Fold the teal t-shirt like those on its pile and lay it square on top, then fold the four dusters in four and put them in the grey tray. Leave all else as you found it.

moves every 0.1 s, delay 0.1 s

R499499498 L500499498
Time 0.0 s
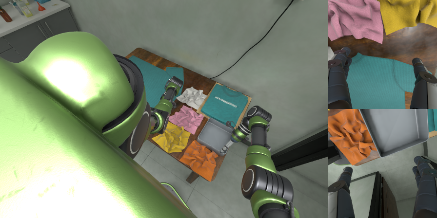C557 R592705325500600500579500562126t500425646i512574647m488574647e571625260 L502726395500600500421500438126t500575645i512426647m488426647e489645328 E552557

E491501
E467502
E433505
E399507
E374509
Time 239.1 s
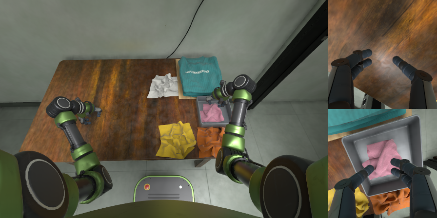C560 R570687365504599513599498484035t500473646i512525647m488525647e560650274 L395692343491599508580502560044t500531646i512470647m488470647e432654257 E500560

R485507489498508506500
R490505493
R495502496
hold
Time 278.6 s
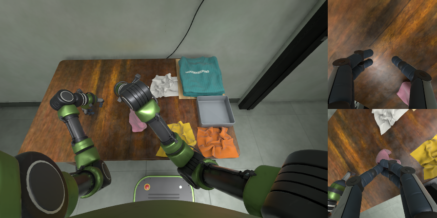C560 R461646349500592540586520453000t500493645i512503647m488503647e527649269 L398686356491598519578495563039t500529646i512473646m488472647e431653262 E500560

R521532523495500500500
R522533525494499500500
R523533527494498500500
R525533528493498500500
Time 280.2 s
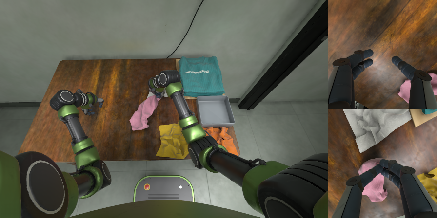C560 R488685379502599516594503466000t500493645i512503647m488503647e535644286 L398686356491598519578495563039t500529646i512473646m488472647e431653262 E500560

R511511510499494498500
R509509507499495498500
R507505504
hold
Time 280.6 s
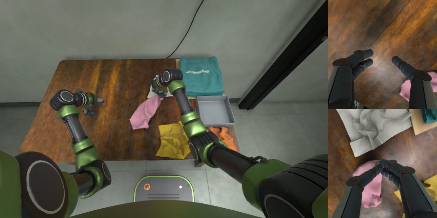C560 R491689383504599515596500472000t500493645i512503647m488503647e535643289 L398686356491598519578495563039t500529646i512473646m488472647e431653262 E500560

hold
hold
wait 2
L508499499500499500500
L516499498499498500500
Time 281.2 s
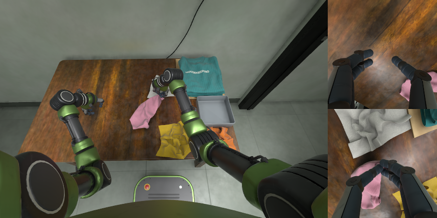C560 R492689383504599515596500473000t500493645i512503647m488503647e536642289 L398686356491598519578495563039t500529646i512473646m488472647e431653262 E500560

L527499497499496500500
L536499496499494500500
L544499494498493499500
L549499493498493499500
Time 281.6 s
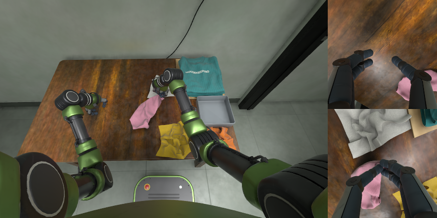C560 R492689383504599515596500473000t500493645i512503647m488503647e536643289 L406687356491598517575496566039t500529646i512473646m488472647e435654258 E500560

L551499491498493499500
L552499491498493499500
L552499490498494499500
L552499489498495499500
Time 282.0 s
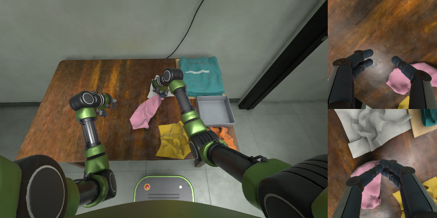C560 R492689383504599515596500473000t500493645i512503647m488503647e535643289 L420686354490599514570497571039t500529646i512473646m488472647e438655253 E500560

L552500487498496498500
L551501486498496498500
L551502484497496498500
L549503483
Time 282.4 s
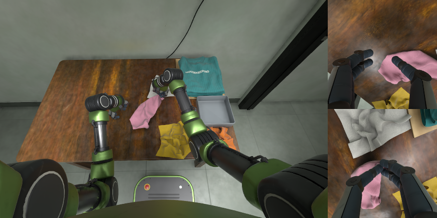C560 R492689383504599515596500473000t500493645i512503647m488503647e535642289 L436687350491599511566498575039t500529646i512473646m488472647e440655248 E500560

L547504482497498499500
L543504482498498499500
L536504484498499499500
L528503487498499499500
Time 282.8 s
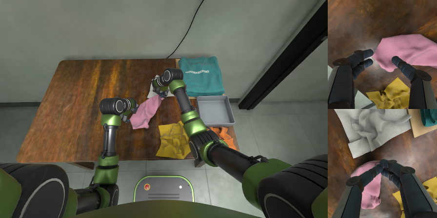C560 R492689383504599515596500473000t500493645i512503647m488503647e535642289 L453688344491599508564500577039t500529646i512473646m488472647e441656243 E500560

L517502492
L509501495
hold
hold
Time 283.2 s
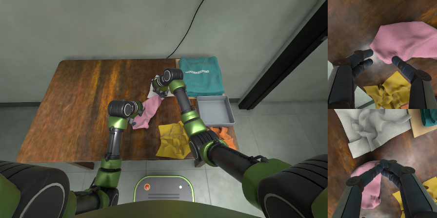C560 R492689383504599515596500473000t500493645i512503647m488503647e535642289 L458689342492599506563500577039t500529646i512473646m488472647e441656242 E500560

hold
R500494498 L495498500501501500500
R499489497501500501500 L488497502502502501500
R498482496502501501500 L480496504502503501500
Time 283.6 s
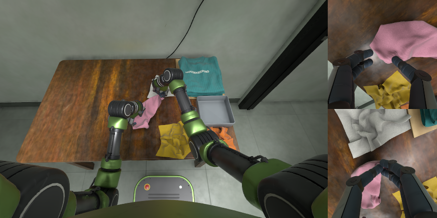C560 R492688383504599515596500473000t500493645i512503647m488503647e535642289 L458689342492599506564500577039t500529646i512473646m488472647e441656242 E500560

R498478494503501501500 L473496506503503502500
R498472493504501501500 L466496508503504502500
R499468493504502502500 L461496510504505502500
R499463492505502502500 L458496511504506502500
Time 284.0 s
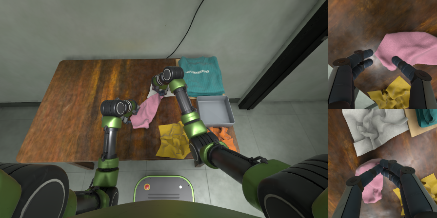C560 R491680382503598519596503472000t500493645i512503647m488503647e536644287 L448688345491599510567499574039t500529646i512473646m488472647e441656242 E500560

R499460491505503502500 L456496511503506502500
R499457490506503502500 L455496511503506502500
R500455490506504502500 L455497512502505501500
R501455490506504502500 L455498512502505501500
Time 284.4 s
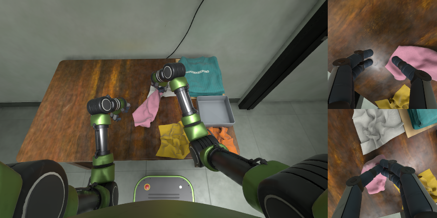C560 R491667379501597524595507469000t500493645i512503647m488503647e536645284 L433687348490599514572497570039t500529646i512473646m488472647e440656246 E500560

R501455489506504502500 L455498512501505501500
R502455489506504502500 L456499512501505501500
R505453489506505501500 L456499513500505501500
R509451489507506501500 L456501513499504500500
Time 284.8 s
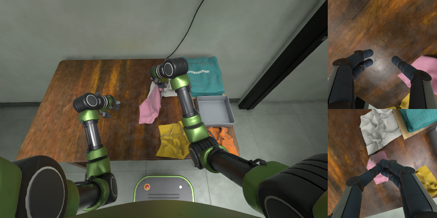C560 R491653376500595531593511465000t500493645i512503647m488503647e535645284 L419687353490598515576497566039t500529646i512473646m488472647e438655253 E500560

R514450489507507501500 L456501514499504500500
R517451489507508501500 L455502514499504501500
R520453489507508501500 L457502513498504501500
R522457490506507501500 L460503512498503501500
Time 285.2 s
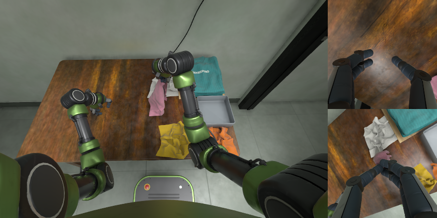C560 R496638373502592538590515459000t500493645i512503647m488503647e535645284 L405688357491599514578498562039t500529646i512473646m488472647e432653262 E500560

R524462490505507501500 L465503511498503501500
R525469491504506501500 L471502509
R526476492504506501500 L478502507499502500500
R529481493503505501500 L486500504499501500500
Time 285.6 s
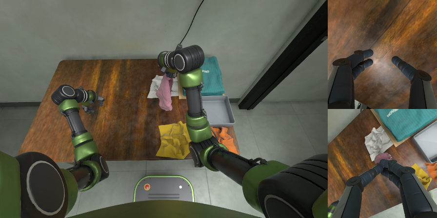C560 R503627371504590543587518454000t500493645i512503647m488503647e536645285 L395689361491599513580500560039t500529646i512473646m488472647e427651269 E500560

R532484494503505501500
R535486494502505501500
R536488494502505501500
R534490495502504501500
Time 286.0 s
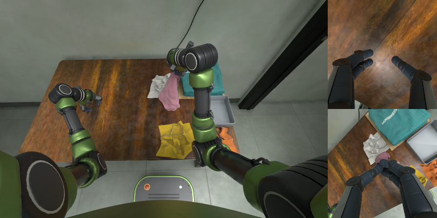C560 R512623369505589545584521450000t500493645i512503647m488503647e539645285 L393689361491599512580500559039t500529646i512473646m488472647e426651270 E500560

R530492495502503501500
R523495497
R515498497
R508505498500501500500
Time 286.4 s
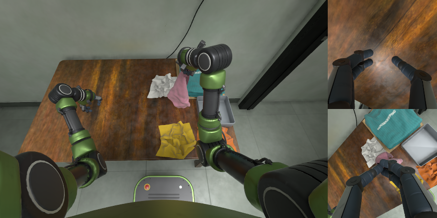C560 R521621368505588546582522448000t500493645i512503647m488503647e543646285 L393689361491599512580500559039t500529646i512473646m488472647e426650270 E500560

R503512499499501500500
R500520499
R498527499498501499500
R497531499498501499500
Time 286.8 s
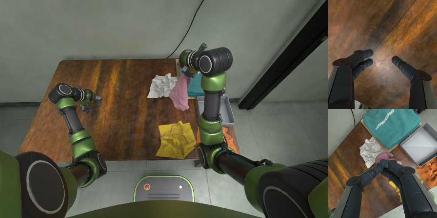C560 R522625368506589545582522447000t500493645i512503647m488503647e544647283 L393689361491599512580500559039t500529646i512473646m488472647e426651270 E500560

R495532499497501499500
R491532499
R486533499497500500500
R479534499497499500500
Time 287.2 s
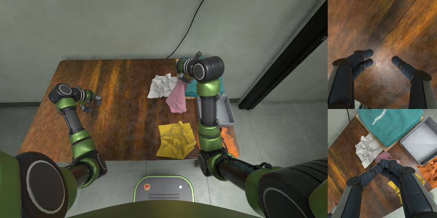C560 R519636368507590543582519446000t500493645i512503647m488503647e544650275 L393689361491599512580500559039t500529646i512473646m488472647e426651270 E500560

R474536499496498500500
R468536499496497500500
R465537499496496500500
R462538498496495500500
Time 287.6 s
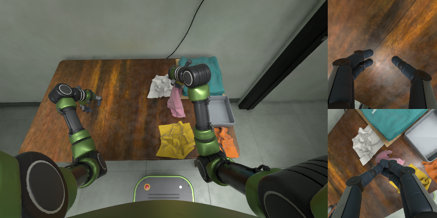C560 R511646368506592539583517447000t500493645i512503647m488503647e543651272 L393689361491599512580500559039t500529646i512473646m488472647e426651270 E500560

R462538498496495500500
R462537498496495500500
R462537499497495500500
R461537499497493500500
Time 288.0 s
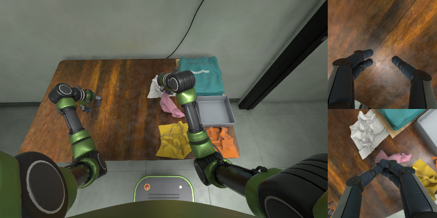C560 R497660368505594535586514451000t500493645i512503647m488503647e540651270 L393689361491599512580500559039t500529646i512473646m488472647e426651270 E500560

R460537498497492499500
R460537498496491499500
R459537497496490499500
R458536498497489499500
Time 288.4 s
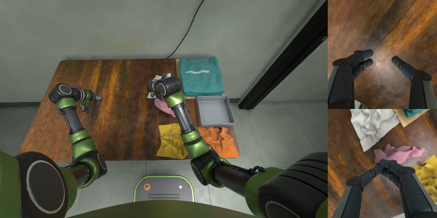C560 R484672368503595531590510458000t500493645i512503647m488503647e537650271 L393689361491599512580500559039t500529646i512473646m488472647e426651270 E500560

R458535498497489499500
R458534497498490499500
R459533497498491499500
R460531498498491499500
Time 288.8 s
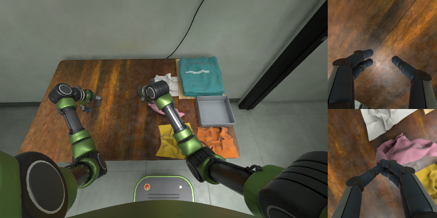C560 R471683367502596528595508468000t500493645i512503647m488503647e532648274 L393689361491599512580500559039t500529646i512473646m488472647e426651270 E500560

R461529498498492499500
R462528498498492498500
R462527498498493498500
R463526498499493498500
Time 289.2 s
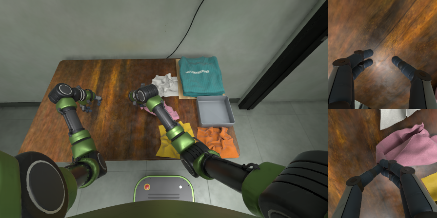C560 R459693367502597526597505477000t500493645i512503647m488503647e526645279 L393689361491599512580500559039t500529646i512473646m488472647e426651270 E500560

R464524498499493498500
R467522498499494498500
R471519498499494498500
R475516498
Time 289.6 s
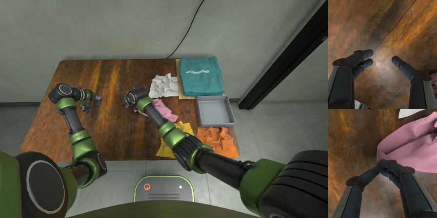C560 R449700367502597525598502482000t500493645i512503647m488503647e521642282 L393689361491599512580500559039t500529646i512473646m488472647e426651270 E500560

R478513498500496499500
R482510499500497499500
R486508498500497499500
R491505499
